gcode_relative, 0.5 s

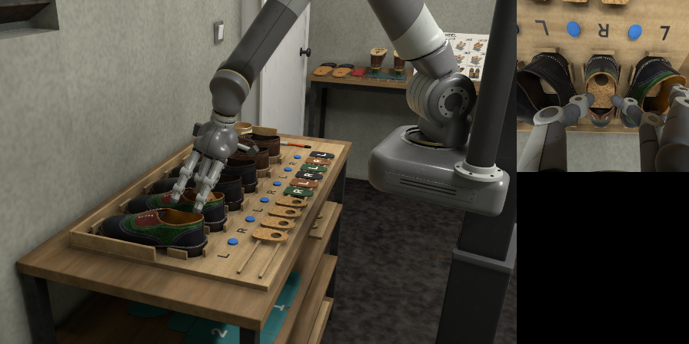R 543 233 126, 25 5 -97, -19 98 1, 28, tips 0 -27 176, 30 113 166, 0 24 178, -30 112 167. Base. Camera -135 1151 641, 46 -80 -39, -86 -50 2

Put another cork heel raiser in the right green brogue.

G91 G1 X-1.1 Y-0.4 Z-5.7 A0.0 B0.0 C0.0 S12.9
M100 (thumb) 0.0 -1.8 -0.3
M100 (index) 0.0 2.1 -2.1
M100 (middle) 0.0 1.9 0.1
M100 (ring) 0.0 3.0 -2.0
